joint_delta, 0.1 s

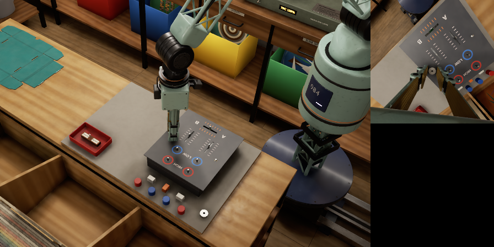R joints 2 42 102 0 36 23, 812 -22 98, 0 0 -100, 41 91 0, 33. Torso joints 166. Base. Camera 1253 761 1154, -35 -56 -75, -87 49 4

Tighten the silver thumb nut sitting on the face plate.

R500500500501500299501 B500500500
